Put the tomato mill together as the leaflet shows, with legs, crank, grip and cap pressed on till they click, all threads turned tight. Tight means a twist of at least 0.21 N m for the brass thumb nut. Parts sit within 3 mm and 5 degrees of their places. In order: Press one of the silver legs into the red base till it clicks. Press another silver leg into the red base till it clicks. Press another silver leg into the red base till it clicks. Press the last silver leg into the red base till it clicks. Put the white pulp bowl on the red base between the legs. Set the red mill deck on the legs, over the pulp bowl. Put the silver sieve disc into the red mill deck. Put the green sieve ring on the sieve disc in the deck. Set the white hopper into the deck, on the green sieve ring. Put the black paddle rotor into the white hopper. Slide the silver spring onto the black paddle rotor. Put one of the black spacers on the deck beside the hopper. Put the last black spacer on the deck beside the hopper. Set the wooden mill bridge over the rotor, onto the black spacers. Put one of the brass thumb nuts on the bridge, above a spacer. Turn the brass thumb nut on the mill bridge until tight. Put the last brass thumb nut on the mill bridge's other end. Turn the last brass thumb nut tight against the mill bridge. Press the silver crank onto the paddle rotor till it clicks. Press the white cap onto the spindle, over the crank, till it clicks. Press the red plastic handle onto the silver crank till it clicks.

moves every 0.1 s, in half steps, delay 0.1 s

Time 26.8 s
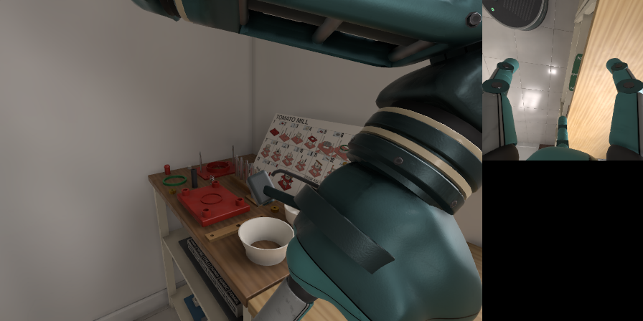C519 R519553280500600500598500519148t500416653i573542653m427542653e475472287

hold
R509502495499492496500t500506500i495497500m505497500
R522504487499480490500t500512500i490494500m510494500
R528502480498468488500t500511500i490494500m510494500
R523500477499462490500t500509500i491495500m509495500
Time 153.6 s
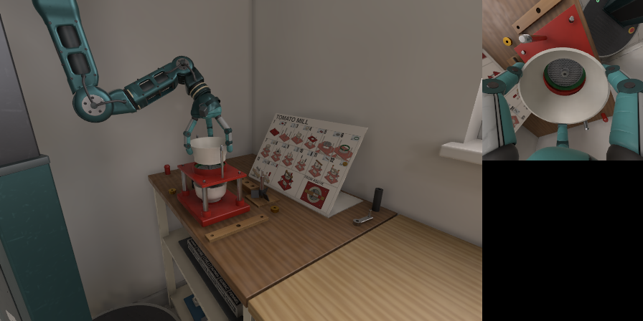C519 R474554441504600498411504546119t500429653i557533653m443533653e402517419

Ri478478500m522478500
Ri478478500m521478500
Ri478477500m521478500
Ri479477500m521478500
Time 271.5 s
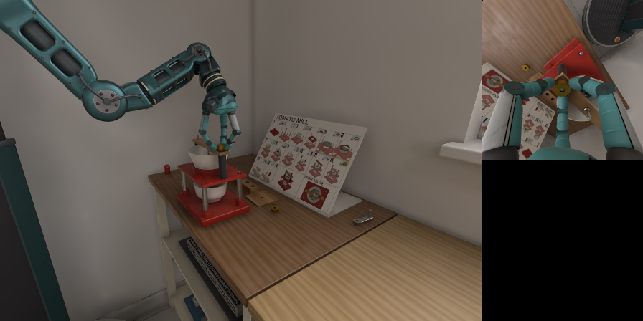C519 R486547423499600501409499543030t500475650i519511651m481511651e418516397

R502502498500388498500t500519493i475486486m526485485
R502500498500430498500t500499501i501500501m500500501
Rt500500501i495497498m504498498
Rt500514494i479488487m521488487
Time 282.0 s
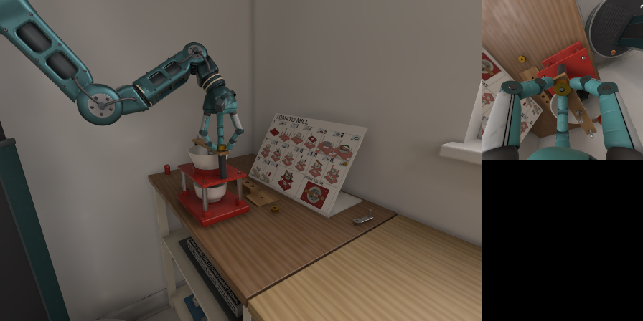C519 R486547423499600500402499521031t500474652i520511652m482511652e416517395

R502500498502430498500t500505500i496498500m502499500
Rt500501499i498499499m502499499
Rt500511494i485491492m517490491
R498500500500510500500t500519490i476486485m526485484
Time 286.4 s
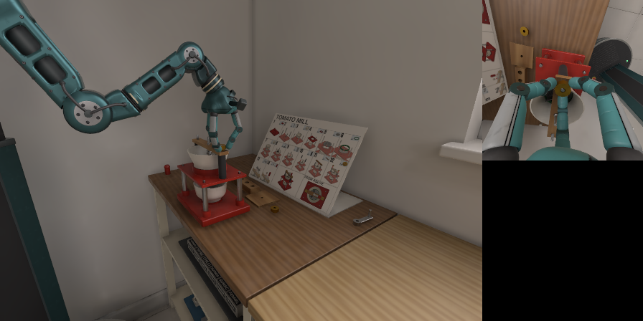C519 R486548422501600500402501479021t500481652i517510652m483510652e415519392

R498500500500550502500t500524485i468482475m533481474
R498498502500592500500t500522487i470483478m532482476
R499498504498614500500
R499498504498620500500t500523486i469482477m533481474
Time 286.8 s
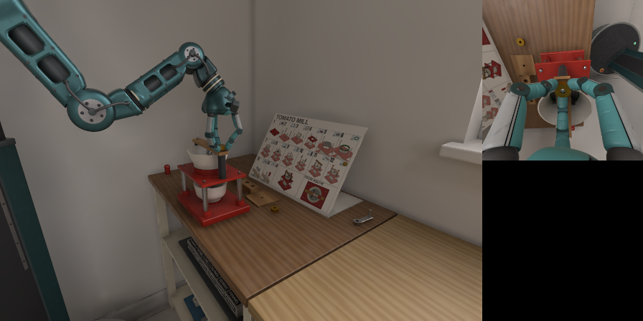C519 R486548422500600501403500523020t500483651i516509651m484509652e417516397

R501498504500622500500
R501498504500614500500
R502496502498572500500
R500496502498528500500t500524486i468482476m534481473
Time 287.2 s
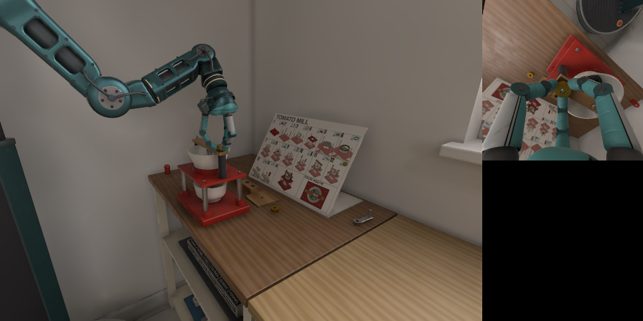C519 R486548422500600501451499587020t500483651i516509651m484509652e425509403

hold
hold
Rt500518490i475486483m527485481
Rt500506497i491495495m510494495
R500498502500498500500t500499500i501500500m499500500
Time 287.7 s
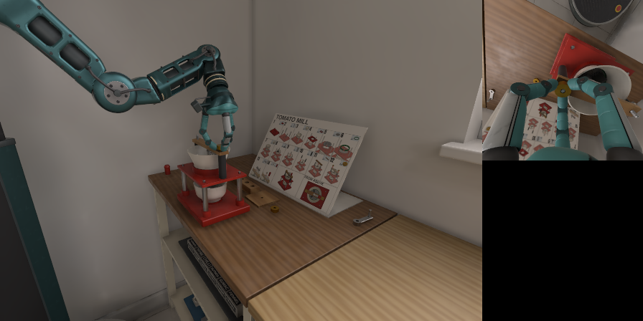C519 R486548422500600501455500590020t500482651i516509651m484509652e425509403

R500498502500490500500t500499500
R500498500500452500500t500499500i501500500m499501500
R500500500500408500500t500499500i501501500m498501500
R498502498500386500500t500495500i504503500m495503500
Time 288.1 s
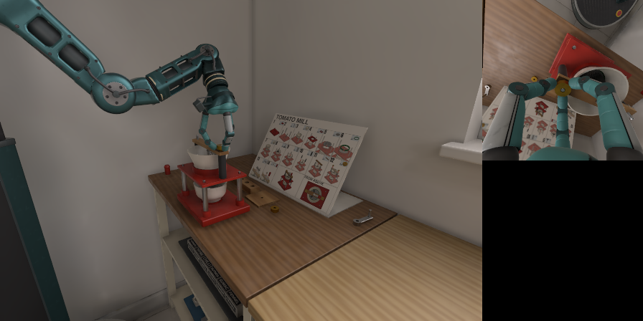C519 R486547423500600501443499582025t500479652i518511652m482510652e424510402

R498500498500380498500t500498501i501501501m502499501
R499500496500380498500t500506498i491495496m510494496
R499500496500388498500t500522490i473484484m527484483
R502500498500430500500t500499500i498499500m499500500
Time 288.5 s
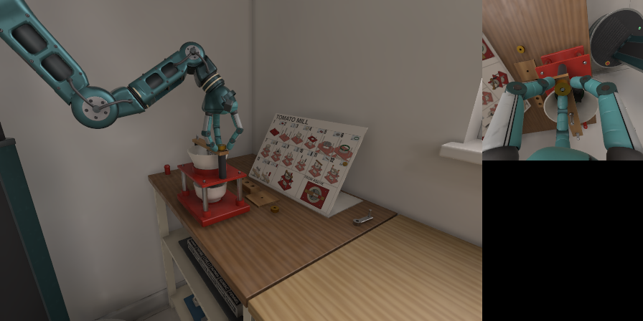C519 R486547423500600500400500500023t500480651i517510651m483510652e415518393

Rt500508497i489494495m513492494
R500500498500498500500t500521489i473484481m529483480
R500500498500510500500t500533478i461477464m541476462
R500500498500550500500t500532479m540477463
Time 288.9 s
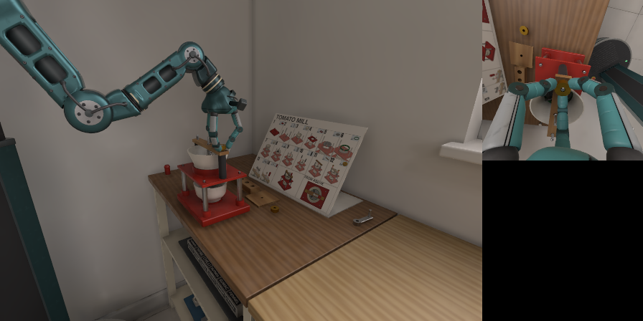C519 R486548423500600500402500480020t500481651i517510651m485509651e415518392

R500500498500592502500m539478464
R500500498500614500500t500530480
R500500500500620500500
R500498500500620500500
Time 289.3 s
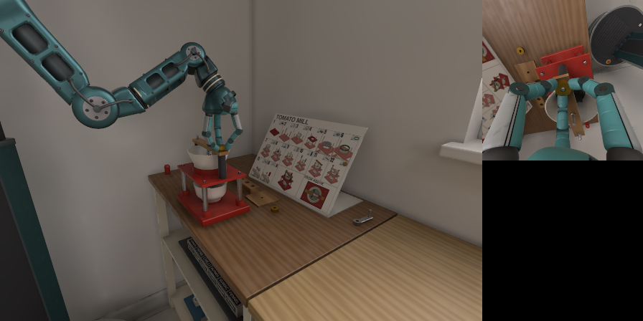C519 R486548423500600501410500544019t500482650i517510651m486508651e419514399

R500498500498612500500t500523486i468482476m531482476
R500498500498572500500t500508496i488493494m512493494
Rt500499500i500500501m500500501
Rt500499500i501500500m499500500
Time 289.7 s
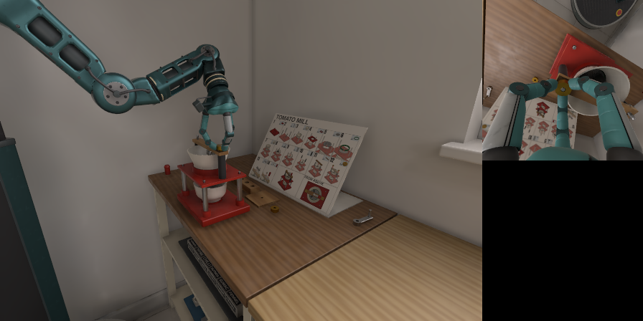C519 R486548422500600500454500589020t500482650i517510651m485508651e425509403

R500500500500490500500t500499500i501501500m499501500
R500502502500450500500t500499499i501501499m499501499
R498502502500408500500t500494500i504503500m494503499
R498500498500386500500t500491501i506504500m492505500
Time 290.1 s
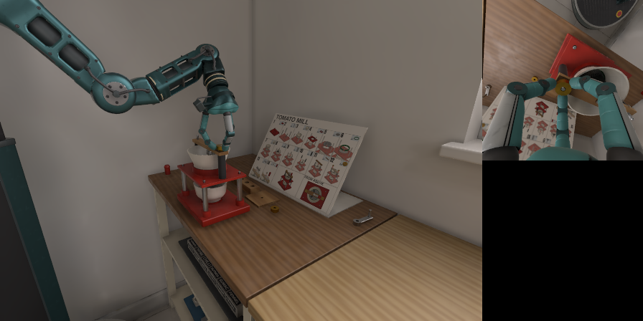C519 R486548423500600500443500582025t500479651i519511652m483510652e424510403

R497498496500380500500t500498502i500500501m501499501
R499500496502380500500t500505502m502499501
R502500498502388498500t500509501i493496501
R502500498502430498500t500505500i496498500m504498500
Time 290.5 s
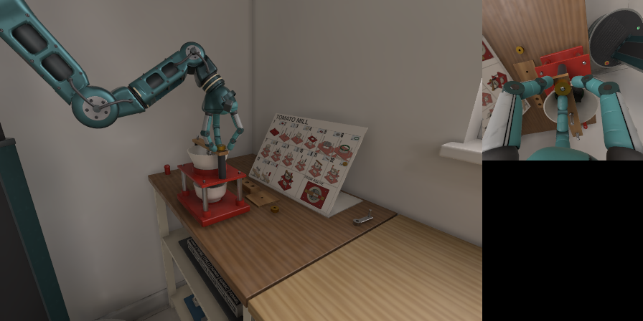C519 R486548423499600500400499500030t500477653i521512652m481511652e416518393

R500500500500474498500t500503500i496497500
R500500500500498500500t500512494i485491492m515491492
R500500500500510500500t500519490i478487486m522487486
R500500500500550502500
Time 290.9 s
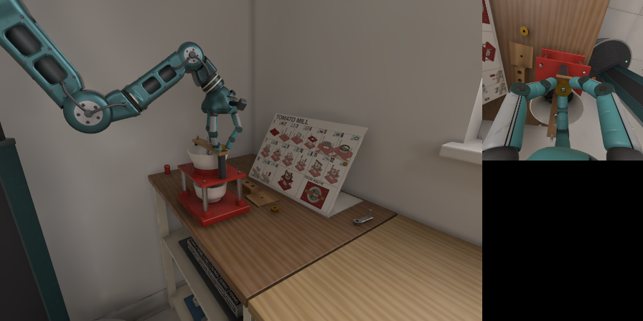C519 R486548422500600500402501479023t500481652i518510653m483510652e415518392

R498498500500592502500t500515492
R498498502500614500500t500516491
R499498504500620500500t500519490i477486485m524486484
R501498504498622500500t500521488i473485481m527484480
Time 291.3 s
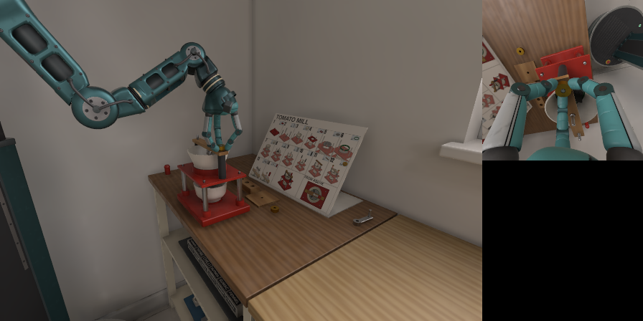C519 R486548422500600501406499534021t500482651i517510652m484509652e417516396

R501498504498614500500t500518491i478487486m523487485
R500498502498572500500t500506497i492495496m508495496
Rt500499500i501500500m499500500
Rt500498500i501501500m499501500
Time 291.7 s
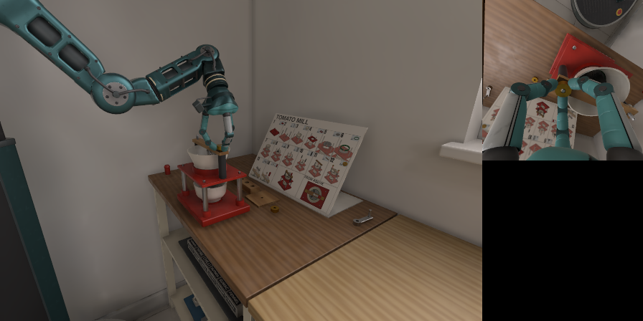C519 R486548422500600500454500589021t500482651i517510652m484510652e425509403

R500498502500492500500t500498500i501501500m499501500
R500498502500452500500t500498500i501501500m498501500
R498500500500408500500t500495500i505503500m495503500
R498502498500386500500t500492500i507504500m494504500
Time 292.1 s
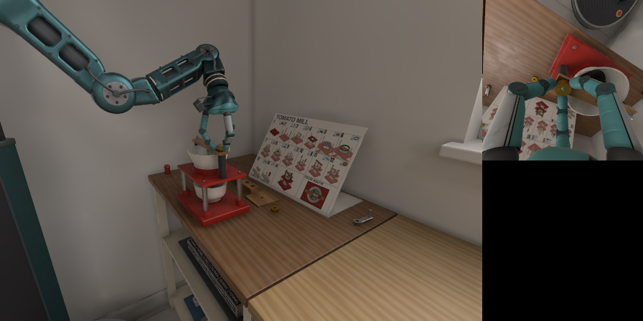C519 R486548423500600500435500576027t500478652i519511652m481511652e421512401

R497500496500382500500t500501501i498499501m502499501
R499498496500380498500t500503501i497498501m503498501
R499500496500388498500i496498500m504498500
R502500498500428498500t500505500i495497500m505497500
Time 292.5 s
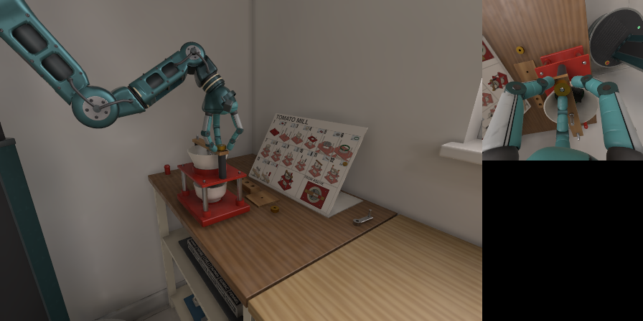C519 R486548423500600500401500511031t500477653i521512653m480512653e416517395

Rt500510496i487493494m512493494
Rt500521489i473485483m527485483
R500500500500510502500t500520489m527485482
R500500500502550502500t500515492i481489488m521488487
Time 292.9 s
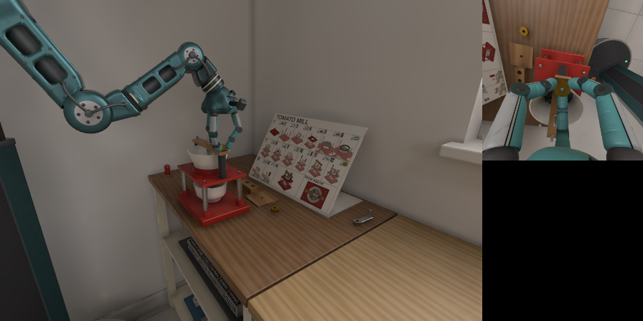C519 R486548423500600500402500480021t500482652i516509651m483510652e415518392

R500498500500592500500t500516492i480488488m522487487
R500498500500614500500t500517491i479488487m523487486
R500498502500620500500t500521488i475486483m527484481
R502498502500622500500t500523486i472484480m530483478
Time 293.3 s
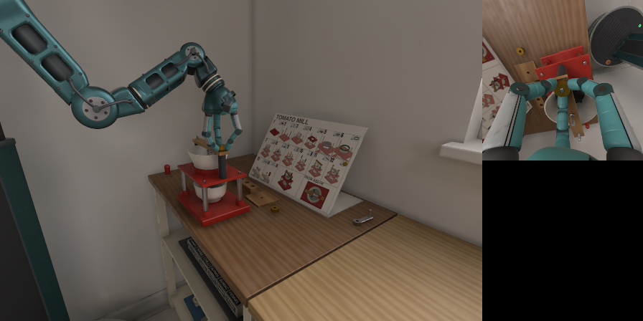C519 R486548422500600501406500534021t500481652i515509651m483510652e417516397

R502498502498614500500t500519490i477487485m524486484
R502498500498570500500t500506497i492495496m509495496
Rt500499500i501500500m499500500
Rt500499500m499501500
